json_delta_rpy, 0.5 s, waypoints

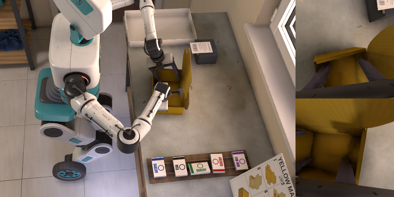R 458 -128 16, 16 31 -94, -5 -94 -32, 0. L 490 15 47, 40 -3 -92, 92 -6 40, 91. Base. Camera 203 -1147 1613, 9 55 -83, 100 -5 7

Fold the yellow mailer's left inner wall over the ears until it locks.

{"right": {"position": {"x": -0.6, "y": -9.8, "z": -21.8}, "rotation": {"roll": -2.0, "pitch": 0.5, "yaw": 0.2}}, "left": {"position": {"x": 2.4, "y": 19.9, "z": -7.4}, "rotation": {"roll": 1.0, "pitch": 0.0, "yaw": -0.9}, "grip": 0.72}, "base": {"forward": -0.1, "left": -0.4, "turn_left": -0.1}}
